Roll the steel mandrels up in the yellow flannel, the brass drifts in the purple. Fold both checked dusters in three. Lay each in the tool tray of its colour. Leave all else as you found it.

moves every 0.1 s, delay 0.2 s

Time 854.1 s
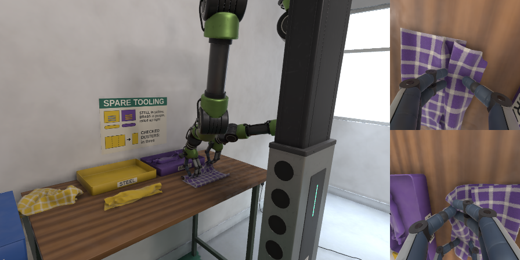C512 R525611562479595523568531434000t500494644i512504646m488504646e621533501 L501621538513598487429518569026t500522646i512479647m488479647e517534453

hold
hold
L501502497503503502500t500513500i500492500m500493500
L502502495505505504500t500524499i500484500m500484500
L503503493507505506500t500535498i500477500m500477500
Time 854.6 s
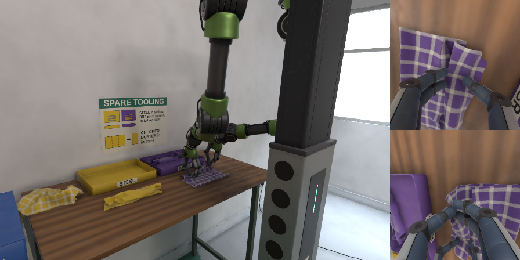C512 R525611562479595523568531434000t500494644i512504646m488504646e621533501 L501621538512598488429517569026t500522646i512479647m488478647e517534452

L504503493507503506500t500534497i500481500m500481500
L503504495506502505500t500526497
L503503497505501504500t500515497
Lt500503500i500501500m500501500
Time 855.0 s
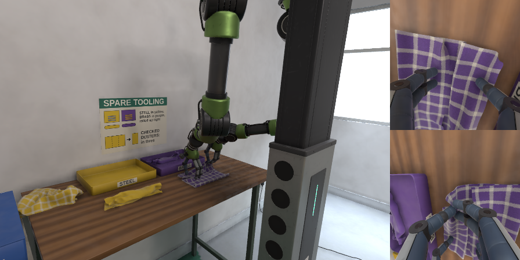C512 R525611562479595523568531434000t500494644i512504646m488504646e621533501 L501622537506600494432508573083t500556644i512456647m488456647e518535446

L502500498t500485503i500507499m500506499
L501499498501500501500t500473503i500513499m500513499
Lt500467500i500518498m500518498
L502500497i500514498m500515498
